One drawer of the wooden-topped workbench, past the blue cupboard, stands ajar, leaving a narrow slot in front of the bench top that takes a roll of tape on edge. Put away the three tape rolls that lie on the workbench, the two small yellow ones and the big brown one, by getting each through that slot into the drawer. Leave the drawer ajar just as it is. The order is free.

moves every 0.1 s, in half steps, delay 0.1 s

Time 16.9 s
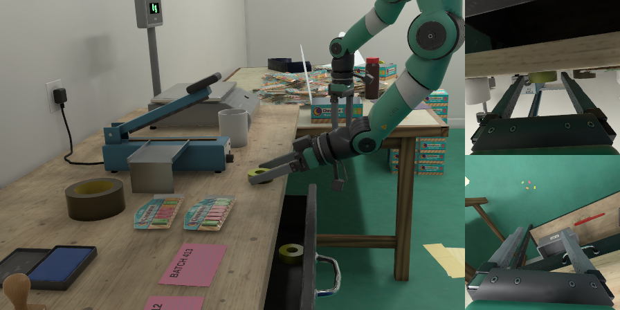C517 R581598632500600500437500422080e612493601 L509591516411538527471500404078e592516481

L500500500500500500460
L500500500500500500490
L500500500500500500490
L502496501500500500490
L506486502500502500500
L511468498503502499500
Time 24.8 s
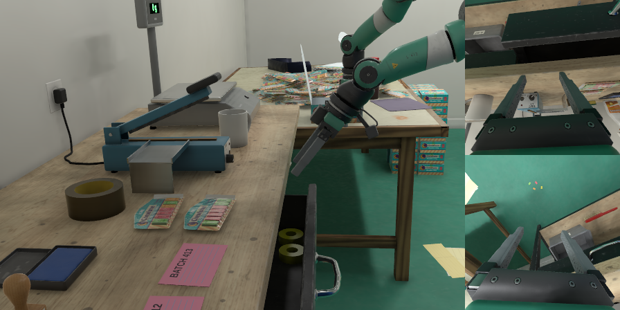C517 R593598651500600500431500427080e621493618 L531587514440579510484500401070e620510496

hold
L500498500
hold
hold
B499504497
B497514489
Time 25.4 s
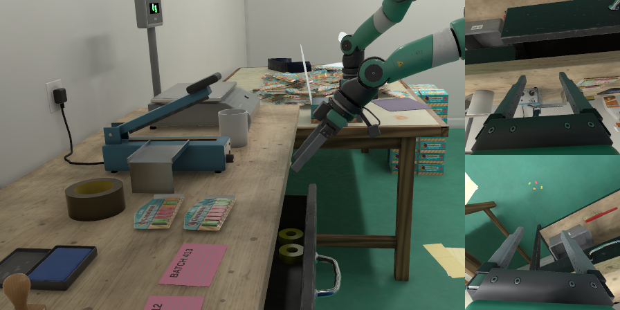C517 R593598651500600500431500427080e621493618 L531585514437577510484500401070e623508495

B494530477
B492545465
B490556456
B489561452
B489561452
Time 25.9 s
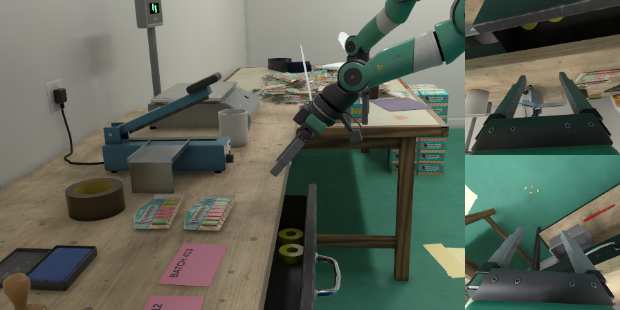C517 R594598637500600500424500435080e619493604 L518585508438577517474500403070e610508482

B490556456
B492545464
B494531476
B497514489
hold
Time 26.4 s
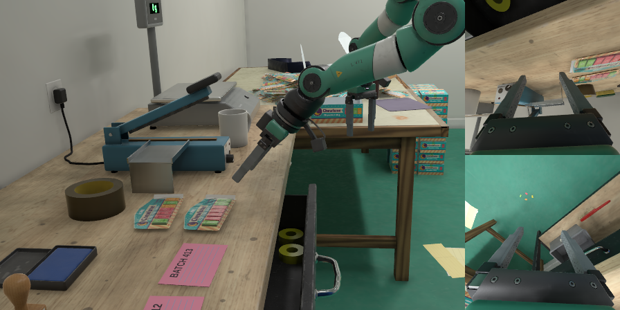C517 R593598620500600500417500445080e613493583 L501585502441577524462500408070e587508464

hold
hold
hold
hold
L489490500501498503480
L475478499502496505500
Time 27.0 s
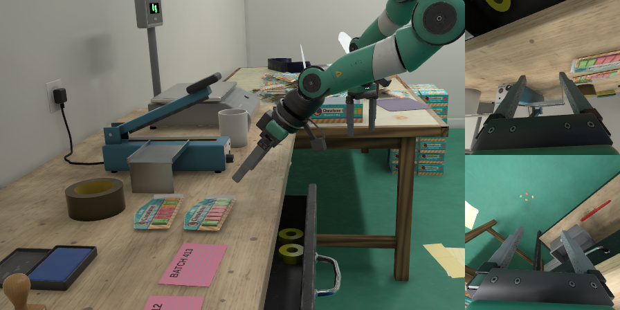C517 R593598621500600500417500445080e613493583 L502585502441577524462500408070e587508463

L449454498504490512500
L429436496506486517500
L410420493508484523500
L398414491508484523500
L388414489508486524500
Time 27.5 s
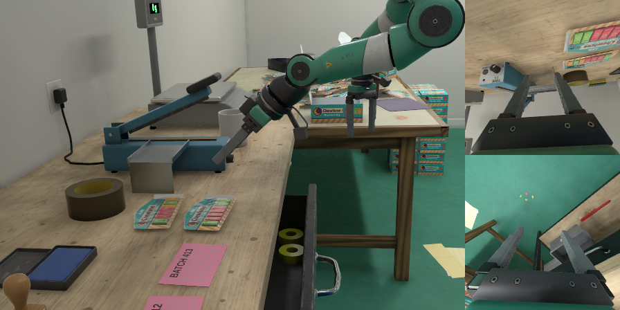C517 R593598621500600500417500445080e613493582 L489573502431569522470500405050e586510466

L382422489507486522500
L377438487504488519500
L375456486501488513500
L371480485500490506500
L373504485498490499500
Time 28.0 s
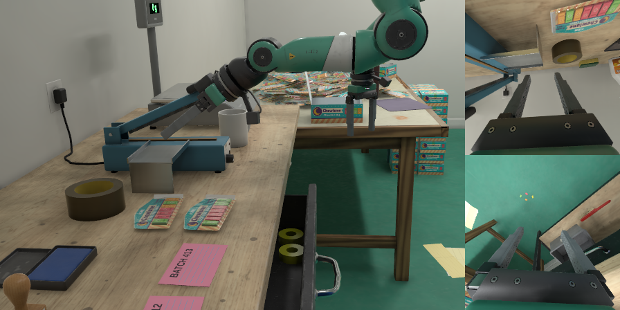C517 R593598621500600500417500445080e613493582 L463559499420558517479500402050e573515475

L375530484498492489500
L384550485495494481500
L397564484495496474500
L411568487494498472500
L435558490497498475500
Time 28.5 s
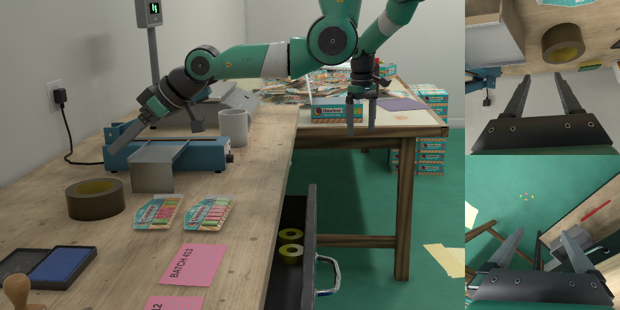C517 R593598621500600500417500445080e613493582 L437567496426566512483500401050e545516480

L457540494497500480500
L482522495
L494510498
hold
hold
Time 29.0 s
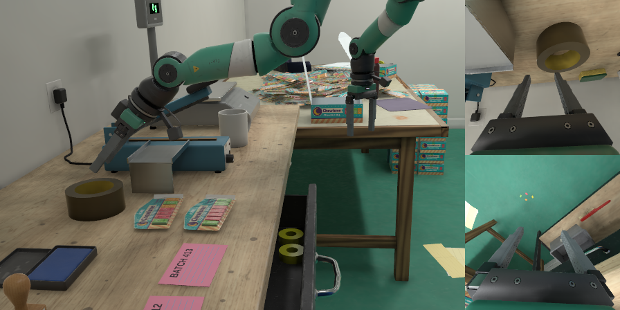C517 R593598621500600500417500445080e613493582 L429574495434574511484500401050e529512481

hold
L496516500
L493534502
L489554502
L488562504500498500500
L492556503
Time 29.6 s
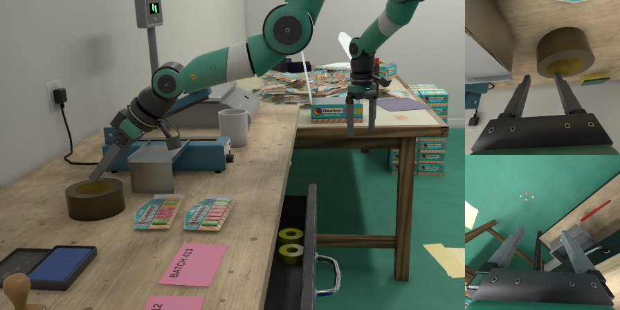C517 R593598621500600500417500445080e613493582 L428580495434574511484500401050e526511482

L497540501
L501520498
L501508498
hold
hold
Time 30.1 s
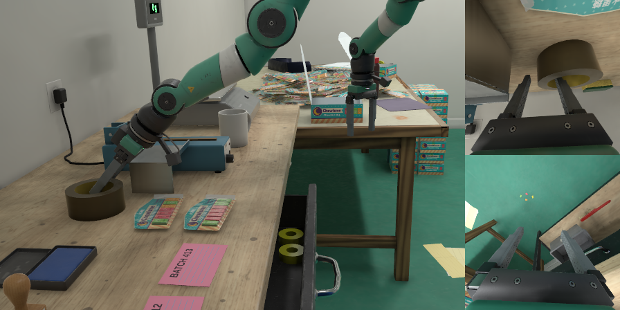C517 R593598621500600500417500445080e613493582 L427587495434574511484500401050e519507483

L500500500501500498460
L500500500501500498460
L500500500500500500460
hold
L500500500500500500464
hold
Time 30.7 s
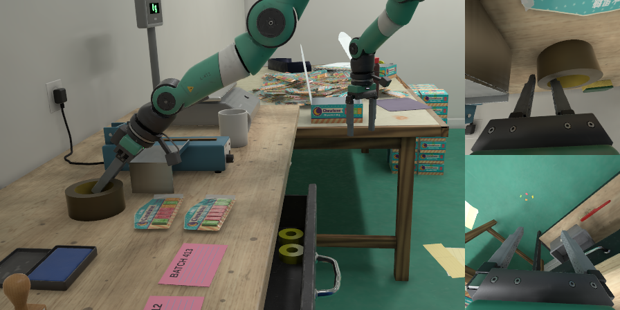C517 R593598621500600500417500445080e613493582 L427587495434574511484500401023e519507483

L500498500500500500500
L500490500
L500478500
L499458497503498503500
L501444496508494507500
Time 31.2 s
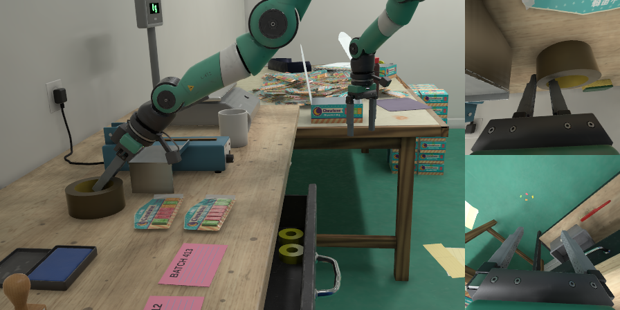C517 R593598621500600500417500445080e613493582 L427586495434574511484500401023e520508483

L507438492513490516500
L511440489519486522500
L514446486524482526500
L515448484528480528500
L517448483530480527500
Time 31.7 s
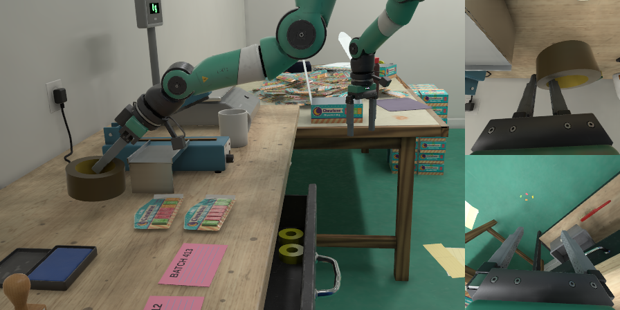C517 R593598621500600500417500445080e613493582 L429573493425565513492510401022e533513481

L521446480530480527500
L525446480530480527500
L526446478530478527500
L528446478531478525500
L526446478531478525500
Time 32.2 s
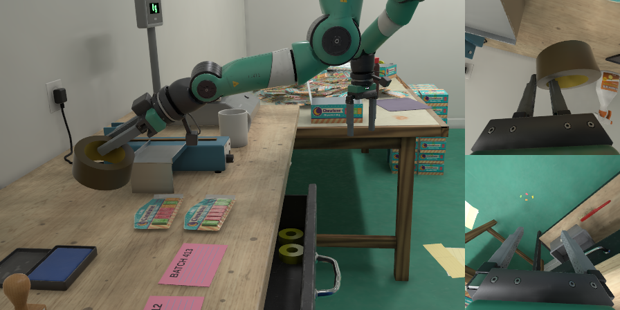C517 R593598621500600500417500445080e613493582 L434562489412546513503532405022e547516479

L528446477534480524500
L529448475534480524500
L530448473534480524500
L532450474534480524500
L532452474534480524500
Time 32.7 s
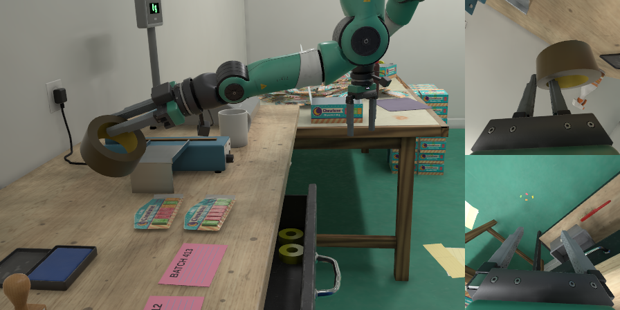C517 R593598621500600500417500445080e613493582 L440550484404528508510555417022e558517479

L534454472534480522500
L535456475534480522500
L535456475536482523500
L538460474536482523500
L536460473536482523500
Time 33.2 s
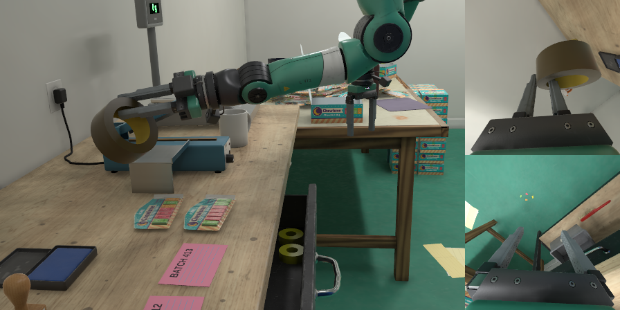C517 R593598621500600500417500445080e613493582 L448541478401511498510577436022e567516478

L539464472535482520500
L539466472537484521500
L539468470537484521500
L540472468537484521500
L540472468537482521500
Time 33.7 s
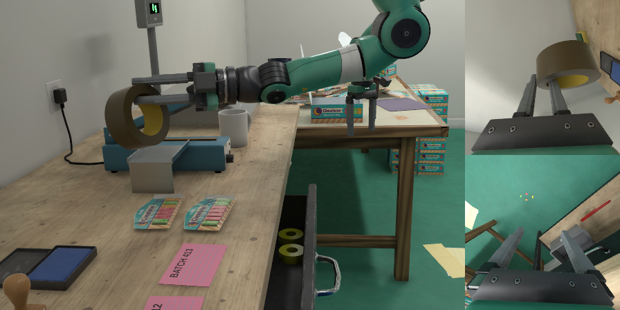C517 R593598621500600500417500445080e613493582 L456533472401498486503592461022e575514477

L542476469538482519500
L545478468538482519500
L545480468538482519500
L542482469535484520500
L537486471532486517500
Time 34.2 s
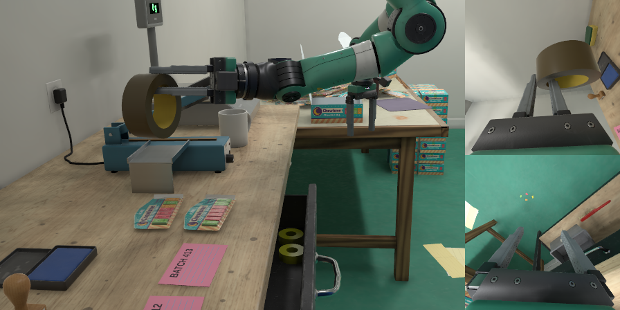C517 R593598621500600500417500445080e613493582 L465528465405490471493599489022e581512475

L528488477525490514500
L519492484516492508500
L510496491509496505500
L503498497
hold
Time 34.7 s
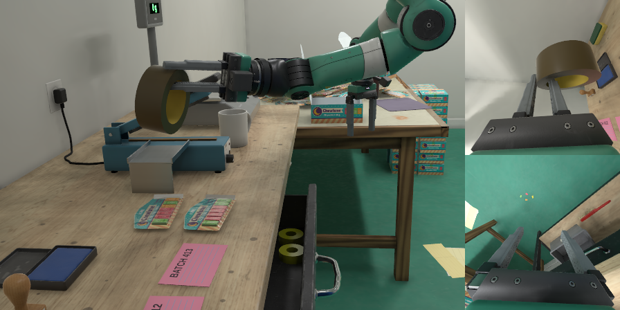C517 R593598621500600500417500445080e613493582 L471525460408487462484599505022e583511472

hold
B500499501
B495493505
B487483512
B477470520
B469459528
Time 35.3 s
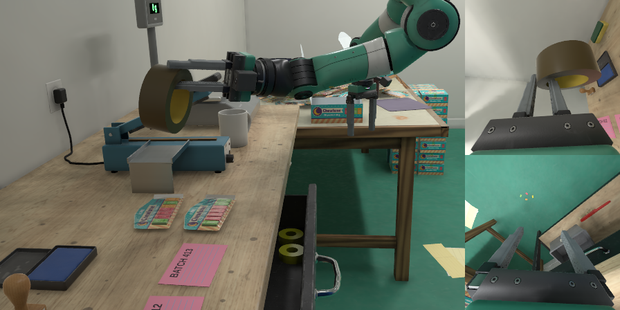C517 R594598621500600500417500444080e615493582 L475525458409487460483598506022e587511472

B464452533
B461449536
B462450535
B466455532
B473463526
